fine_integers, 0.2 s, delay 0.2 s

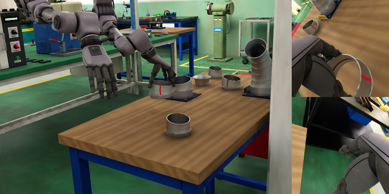R 622 0 215, 0 0 -100, 100 0 0, 96, tips 15 -12 123, 26 105 124, 5 106 125, -16 106 122, -40 102 103. L 317 344 116, -7 -8 -99, -2 -100 8, 94, tips 15 6 125, 26 -102 126, 5 -102 125, -15 -98 122, -38 -95 107. Base. Camera 1634 -311 485, -88 39 -28, 42 91 -5
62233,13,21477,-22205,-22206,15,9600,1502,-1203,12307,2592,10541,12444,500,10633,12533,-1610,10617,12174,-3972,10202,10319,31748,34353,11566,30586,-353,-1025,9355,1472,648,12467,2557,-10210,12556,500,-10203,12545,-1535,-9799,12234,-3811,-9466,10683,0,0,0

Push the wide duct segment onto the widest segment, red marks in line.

62278,58,21497,-22219,-22211,-8,9600,1499,-1201,12307,2592,10539,12445,500,10631,12533,-1610,10615,12175,-3972,10200,10320,28005,38202,15220,29826,-9461,-2460,7842,1649,-2865,12669,2468,-8305,12885,500,-8557,12514,-1559,-9452,12274,-3783,-9498,10730,6,-3,-1
